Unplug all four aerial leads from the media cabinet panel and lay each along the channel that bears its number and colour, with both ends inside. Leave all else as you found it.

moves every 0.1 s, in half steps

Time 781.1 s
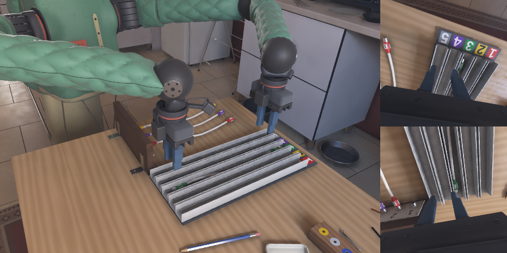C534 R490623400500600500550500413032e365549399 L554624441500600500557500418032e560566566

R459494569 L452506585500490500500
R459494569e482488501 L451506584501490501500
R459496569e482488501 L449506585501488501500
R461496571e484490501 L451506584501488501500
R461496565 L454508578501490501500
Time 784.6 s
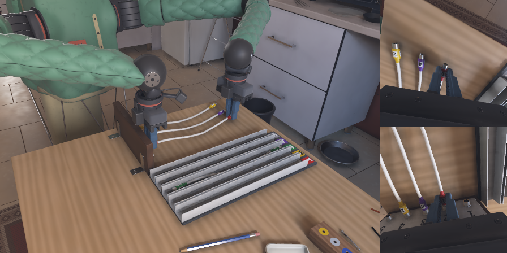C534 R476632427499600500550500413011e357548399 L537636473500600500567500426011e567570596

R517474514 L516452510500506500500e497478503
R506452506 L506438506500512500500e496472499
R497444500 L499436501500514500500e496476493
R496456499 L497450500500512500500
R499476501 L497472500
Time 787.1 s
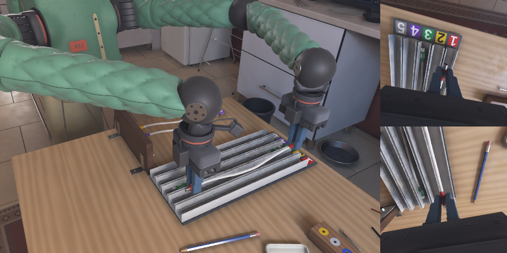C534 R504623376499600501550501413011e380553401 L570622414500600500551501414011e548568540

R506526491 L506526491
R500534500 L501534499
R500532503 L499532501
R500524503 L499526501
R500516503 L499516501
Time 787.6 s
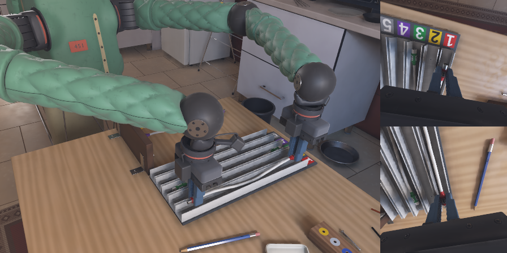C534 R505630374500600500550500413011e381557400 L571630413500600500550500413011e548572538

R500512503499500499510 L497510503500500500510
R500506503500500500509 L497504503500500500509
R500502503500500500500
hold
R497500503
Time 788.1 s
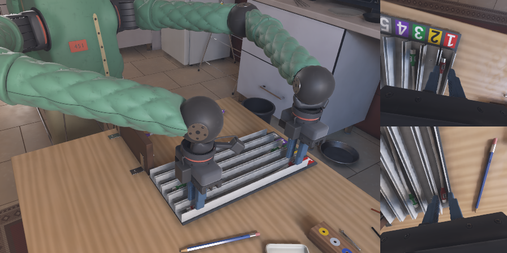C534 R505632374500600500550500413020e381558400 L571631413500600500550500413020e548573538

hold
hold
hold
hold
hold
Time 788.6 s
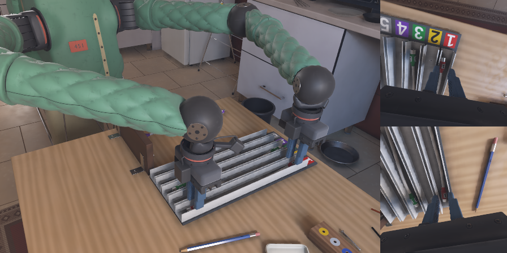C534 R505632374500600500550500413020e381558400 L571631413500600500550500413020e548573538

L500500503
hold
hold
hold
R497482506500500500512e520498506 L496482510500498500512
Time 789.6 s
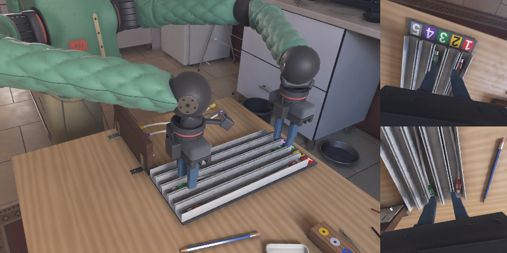C534 R499623385500600500550499413032e373550400 L563624425501600500555499417032e555567553

R454498581 L447506594501490501500e531504573
R452496582 L445506598501490501500e529502573
R452498585 L442506598501490501500e524500572
R451496586 L442504598501490501500e521502572
R451496584 L444504596501490501500e519504569
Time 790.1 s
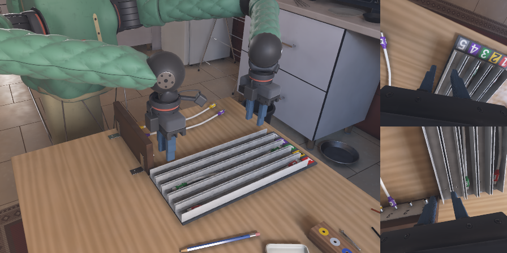C534 R487622405500600499550499413032e360546399 L550624448501600499562499421032e563565577

R451498581 L445506595501490501500e516506566
R452500582 L444508596501490501500e513504566
R454498581 L444506594501492501500e510504561
R458498574 L451504584501492501500e507504552
R462498564 L456506572501492501500e506506545
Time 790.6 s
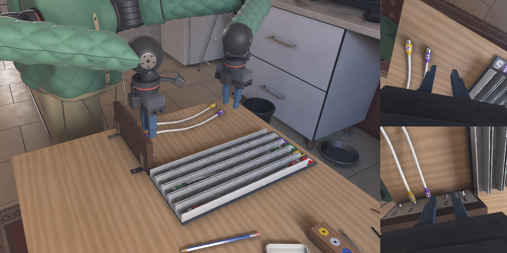C534 R473621428500600499550499413032e352542400 L534625475501600499569499428032e566565598

R472500548 L466512554501494501500e504508533
R480500534 L476516535501496501500
R489502517 L489512517
R494502506
hold
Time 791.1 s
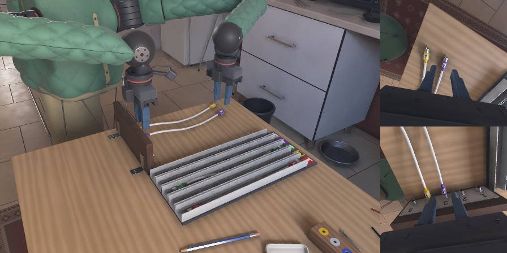C534 R469621436500600500550500413032e350542400 L529628483500600500571500430032e567566604

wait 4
L497500500
R499500501
hold
hold
R499524501 L497526500
R497548500 L497548500500502500500
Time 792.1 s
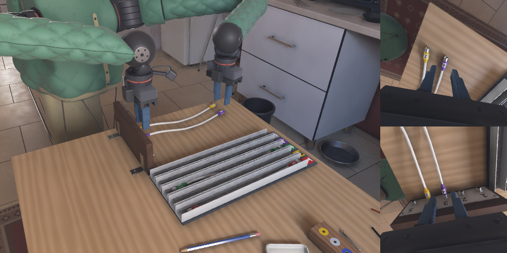C534 R469621436500600500550500413032e351542400 L529628483500600500571500430032e567567603

R497552500 L500552500
R499540499 L500540500500502500500
R499524501 L499524501e500506489
R497516503 L497514503
hold
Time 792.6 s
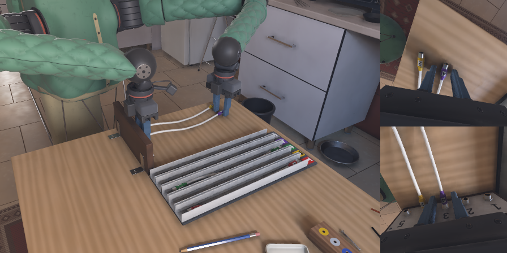C534 R469631436500600500550500413032e352547398 L529639483500600500570500429032e568570603

hold
R499500501500500500468 L499500499500500500468
hold
R497502500
hold
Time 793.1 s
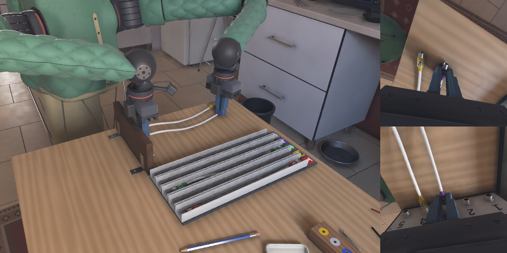C534 R469632436500600500550500413012e352547398 L529639483500600500570500429011e568570602

hold
hold
R504502504 L501494504
R510502507 L506484506
R518502513e530494504 L513474510
R524496515e530494504 L518466513
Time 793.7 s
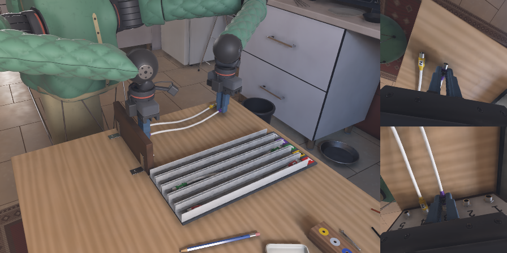C534 R470632437499600500550500413011e355546399 L530636484500600500570500429011e568569604

R518474513 L517450511500508500500
R506452506 L506438506500514500500
R496446501 L497438503500516500500
R494456500 L497450500500514500500e497482494
R497476500 L499474501e497486492
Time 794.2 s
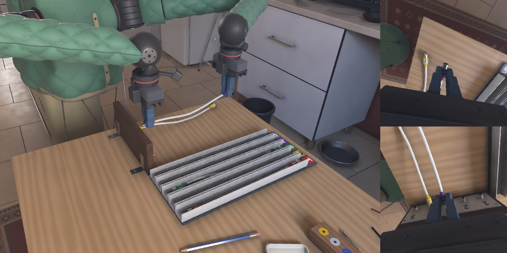C534 R473621438500600500550500413011e355542400 L533621486500600500562500422011e567564607

R500494500
hold
hold
hold
R504500487 L504500484499502499500
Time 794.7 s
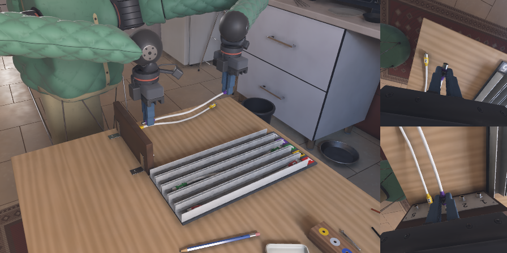C534 R473620438500600500550500413011e355541400 L533620486500600500562500421011e567563607

R511500472 L515500465500504500500
R518502453e516508499 L525502443500504500500
R524502442e518508499 L532502428500504500500
R528500435e520512497 L536500421499506499500
R529500431e524518496 L539498415499508499500
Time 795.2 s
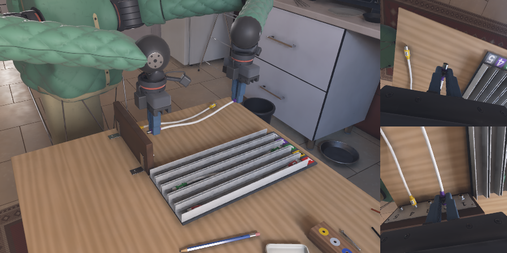C534 R479620425499600500550501413011e357543400 L541620470499600500559501419011e566564594

R531500426e528516497 L542500412499508499500
R531500426 L544500411499508499500
R531502429 L541500414499506499500e480506410
R531502432 L539500415499506499500e477508410
R528504438 L538504422499506499500e476510414
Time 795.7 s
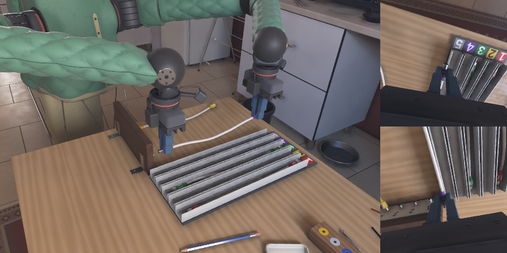C534 R487621407499600501550501413011e362546400 L551620449499600501554501416011e562564573

R524510448 L532510433499506499500
R517516466 L521514456
R510518482 L514518475499502499500
R504526493 L506526491
R501534499 L500534497
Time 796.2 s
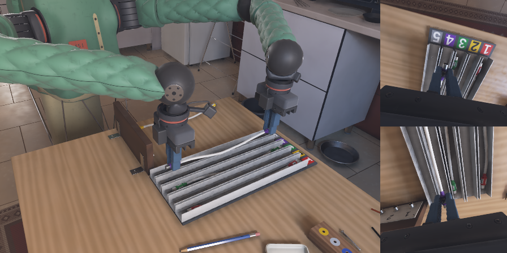C534 R492625396500600500550500413011e366550399 L558625435500600500550500414011e559567562

R499532501 L499534501
R500526503 L499526501
R500516503 L499516501
R500512503500500500510 L499510501500500500510e494508483
R499506501500500500509 L499506501500500500509e494506483
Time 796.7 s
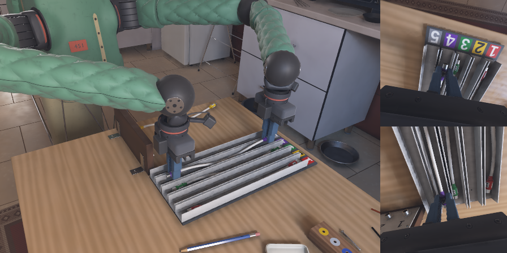C534 R492631396500600500550500413013e367553398 L558631435500600500550500414011e559570562

Le494506483
hold
hold
hold
hold
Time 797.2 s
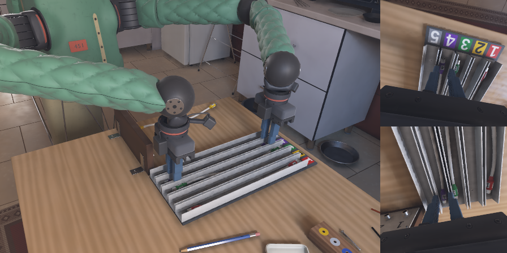C534 R492632396500600500550500413020e367553398 L558631435500600500550500414020e559570562

hold
hold
hold
hold
hold
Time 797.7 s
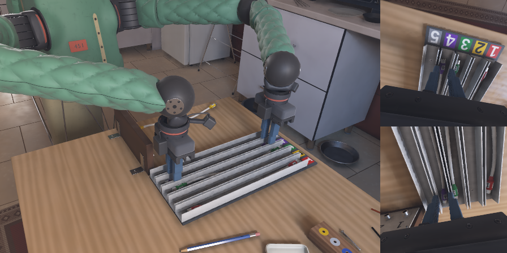C534 R492632396500600500550500413020e367553398 L558631435500600500550500414020e559570562

hold
hold
R497484506500500500512 L494482509500498500512
R493468513e509486506 L489464517500496500500
R483460531 L476460541499492499500
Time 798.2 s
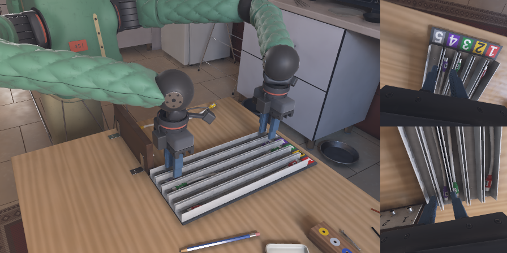C534 R491627398500600500550500413032e366551399 L556627437500600500552500415032e559568563

R470462550 L462470564500490500500e513488544
R462474564 L452486582500488500500e517492559
R459488572 L447498588500488500500e517498562
R456496578500500500500 L445506592501488501500e516500564
R455496577 L445506592501488501500e514504562
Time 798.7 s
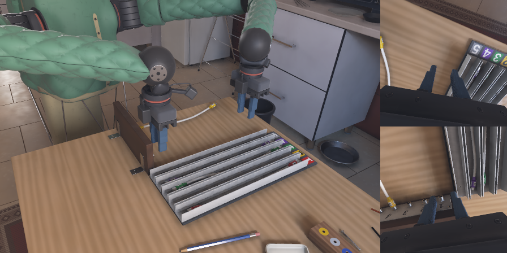C534 R481622416500600499550499414032e358546399 L543624459501600500561499421032e564564582

R454496578 L444506594501488501500e513504566
R454498578 L442506595501488501500e510504564
R455498579 L442506595501486501500e509504565
R455496577 L445504592501486501500e506504559
R459496569 L449506582501488501500e506506557
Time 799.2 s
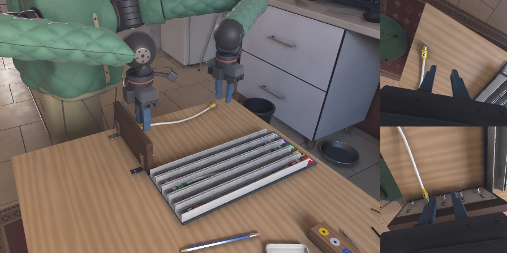C534 R469621437500600499550499414032e351542400 L529625484501600500571499429032e567564602

R465498561 L455510571501490501500e503508542
R473498547 L468512552501494501500e502506530
R480500531 L477514534501496501500
R489502514 L489510517
R494502506
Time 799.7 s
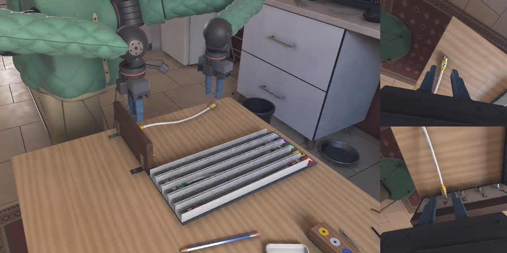C534 R463621446500600500550500413032e348540401 L523628494500600500574500433032e567566612

L497502500500500500500
hold
R497504500 L497504500
R497524500 L499524501
R497546500 L499546501500502500500
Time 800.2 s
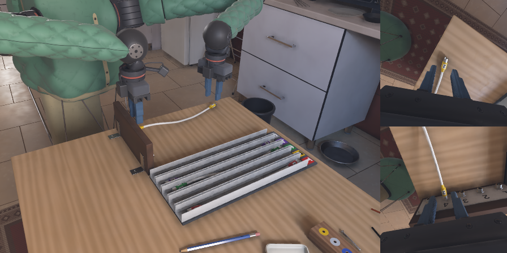C534 R463624446500600500550500414032e349541400 L522631494500600500574500432032e567567612

R500548500 L499548501
R500538500e516514496 L497538500
R499526501 L497524500
R496516501 L497514503
L499506501
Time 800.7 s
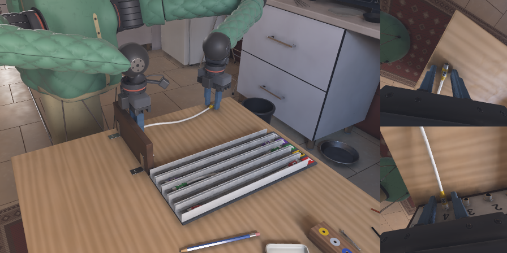C534 R463632446500600500550500414032e351545399 L522639494500600500573500432032e568571611

hold
hold
R499502501500500500468 L499500501500500500468
hold
R499500501
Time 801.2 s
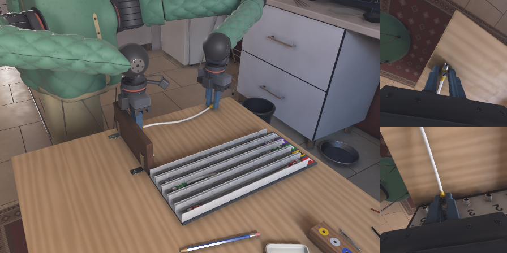C534 R463632446500600500550500414012e351545399 L522639494500600500573500432013e568571611

hold
hold
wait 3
R504500504 L501494501
R511500508 L506484506
R518500513 L513474510
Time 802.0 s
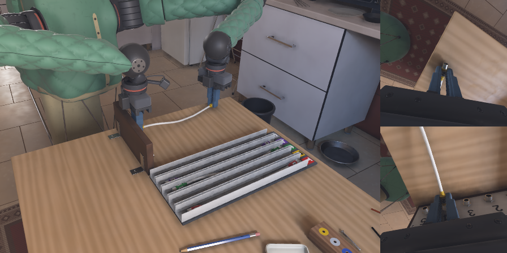C534 R464632446499600500550500413011e352545399 L523637494500600500573500432011e568571612

R523496514 L518466513500502500500e497484511
R516474510 L516452510500510500500e497480508
R504452504 L506438506500516500500e496474501
R496446501 L497440503500518500500
R494458500 L497452500500514500500
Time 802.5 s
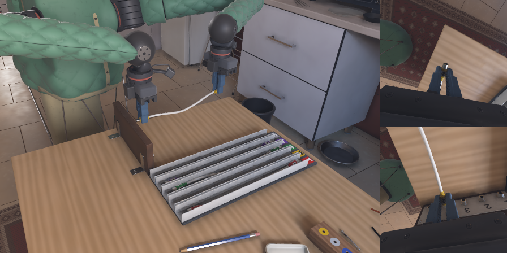C534 R467623448500600500550500414011e354541401 L526624497500600500566500425011e567565616

R497476500 L500472500500508500500
L500492500
R500500500
L497500500
hold
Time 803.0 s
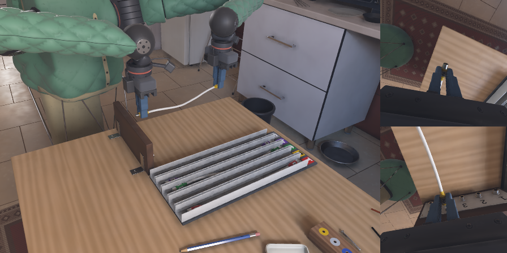C534 R468620448500600500550500414011e353540401 L527620497500600500564500423011e567564616

hold
R497502500
R497502500 L496500499
hold
hold
hold
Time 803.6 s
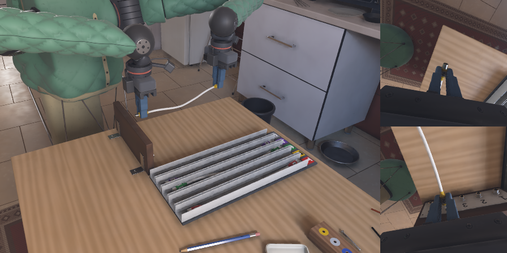C534 R467620448500600500550500414011e353540401 L526620496500600500564500423011e567564616

R504500484 L506500483500502500500
R514500466e508506497 L518500462
R524502448e511508497 L529502439500504500500
R531504435e517512497 L538502425499506499500
R535502425e518516496 L541502414499506499500
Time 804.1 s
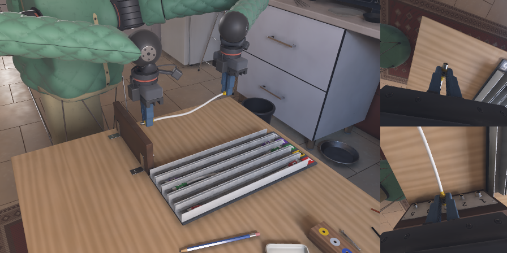C534 R472620437499600500550501413011e354541400 L533620484499600500561501421011e567564606

R538500419e524516496 L545498407499506499500
R539500418e527518496 L548498404499506499500
R539500418e531518497 L549500405499504499500
R539500418e534518497 L549500405499504499500
R539500418e538518498 L548498404499506499500
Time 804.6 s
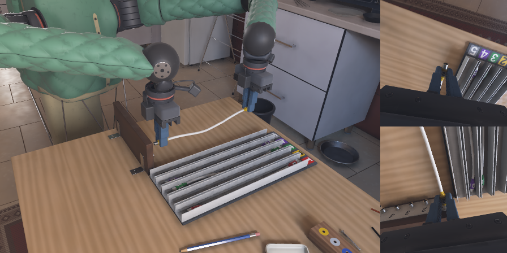C534 R485621412499600500550501413011e359545400 L548620456499600501557501418011e564564584

R541500419e544522498 L548498404499506499500
R541500419e547520501 L548500407499506499500
R539500418e552522501 L549500405499506499500
R539500421e554522503 L549500405499506499500
R535504428e554524503 L544502414497506497500
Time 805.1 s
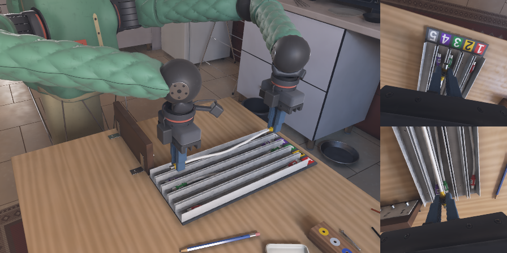C534 R496621390499600501550501413011e369549400 L561620430499600501552501415011e557565559

R531510441e552524504 L537508429497504497500
R521516459 L525514452
R513518476 L515520470499502499500
R506526491 L507526487
R503532500 L500532497
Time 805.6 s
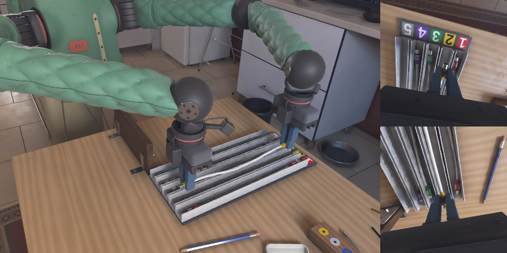C534 R500626381500600500550500414011e375552400 L566626420500600500550500414011e552569547

R500534503 L499532501
R500526503 L497528503e493520482
R500518503 L497518503e491512480
R500510503500500500510 L499510501500500500510
R500504503500500500509 L499504501500500500509
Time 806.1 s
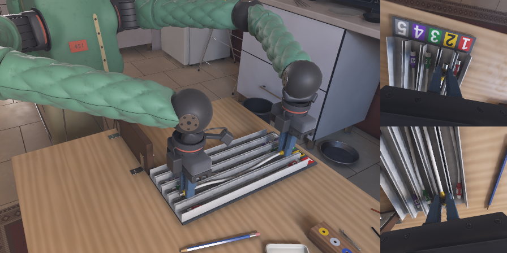C534 R500631381500600500550500414012e376555399 L566631420500600500550500414018e552571546

hold
hold
hold
hold
hold
L500500503
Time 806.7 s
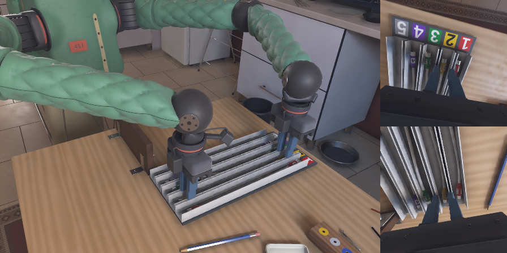C534 R501631382500600500550500414020e376556399 L566631420500600500550500414020e552571546

R500500503 L501500504
hold
L501500504
hold
hold
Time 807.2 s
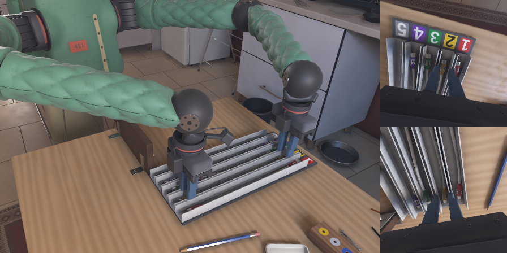C534 R501631382500600500550500414020e376556399 L567631420500600500550500414020e552571547

R500484503 L497484503
R500466503500500500540 L497466503500500500540
R499446501499500499540 L499446501500500500540
R499432501500500500540 L499434501500500500540e484480479
R499422501500500500540 L499424501500500500540e482470479
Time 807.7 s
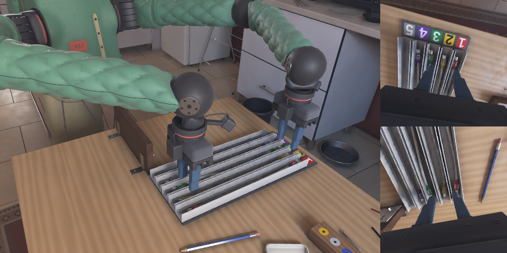C534 R501621382500600500550500413048e375551400 L566621420500600500550500414051e552567547

R500418503500500500522 L500416503500500500520e480466477
R497426503 L499426504
R500434503e521478513 L499434501
R500452503 L499452501
R499466501 L500466503
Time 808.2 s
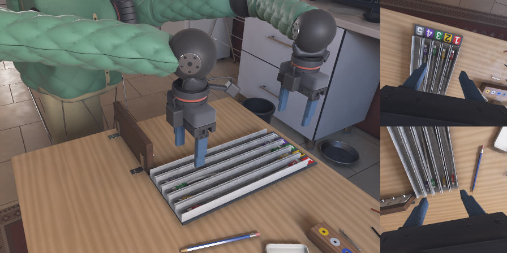C534 R501603382500600500550500414070e375543403 L566603420500600500550500414071e549557546

R499484501 L500484503
hold
hold
hold
hold
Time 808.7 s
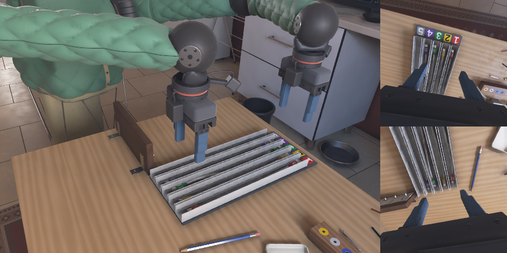C534 R501600382500600500550500414070e375542403 L567600420500600501550501414071e549557546

hold
hold
hold
hold
hold
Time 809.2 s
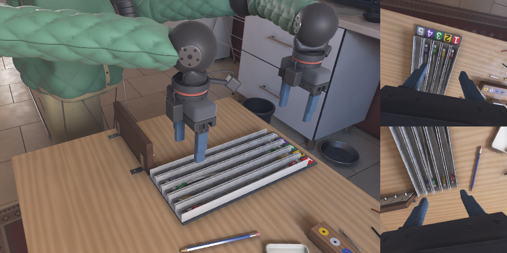C534 R501600382500600500550500414070e375542403 L567600420500600501550500414071e549557546

done
